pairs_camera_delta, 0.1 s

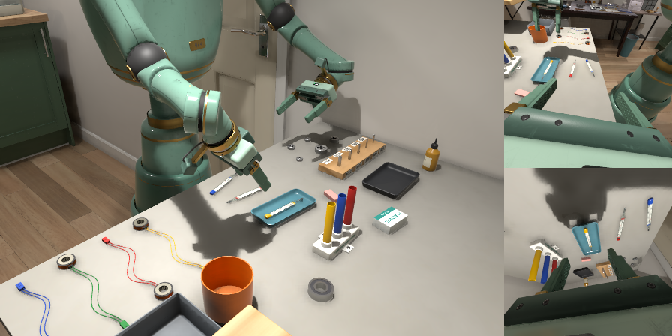R 1 19 846, 41 56 72, -64 -38 66, 70. L 119 -153 1127, -69 65 -30, -60 -28 75, 110. Camera 571, 1 -87 -50

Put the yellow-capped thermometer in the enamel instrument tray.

done
